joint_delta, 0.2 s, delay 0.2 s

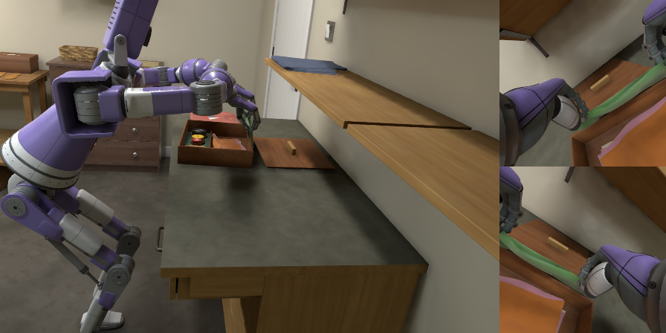R joints 130 1 -91 88 50 -91 91, 570 126 135, 15 -1 -99, 99 -6 15, 0, tips 17 47 120, 21 61 125, 4 60 125, -13 56 122. L joints 98 70 -53 110 61 -66 35, 582 313 134, 15 -1 -99, -99 6 -15, 0, tips 18 -49 120, 22 -61 125, 4 -56 123, -12 -55 122. Torso joints 312. Base. Camera 359 -1343 585, 14 91 -38, 99 -12 9

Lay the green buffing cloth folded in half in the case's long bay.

R483500495552494469541500t501513494i499486495m500494498r500500500 L462553501560500526532500t500489495i499514495m500501499r500500500 B500500500
